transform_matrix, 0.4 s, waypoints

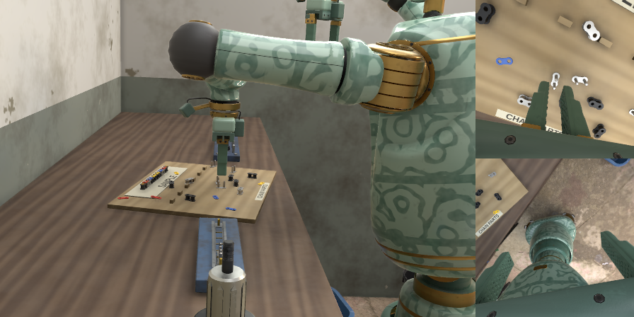R 395 -119 1171, 0 0 -100, 0 -100 0, 110. L 468 177 905, 0 0 -100, 61 -79 0, 16. Camera -229 1091 1205, 57 -79 -23, -81 -59 5
right matrix: 1.000 0.000 -0.001 0.395 0.000 -1.000 0.000 -0.119 -0.001 0.000 -1.000 1.171; gripper: 0.110
left matrix: 0.793 0.609 -0.001 0.468 0.609 -0.793 0.003 0.177 0.001 -0.003 -1.000 0.905; gripper: 0.016

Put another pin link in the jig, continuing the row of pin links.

right matrix: 1.000 -0.001 -0.001 0.395 -0.001 -1.000 0.000 -0.118 -0.001 0.000 -1.000 1.171
left matrix: 0.784 0.621 0.003 0.469 0.621 -0.784 0.001 0.178 0.003 0.001 -1.000 0.881
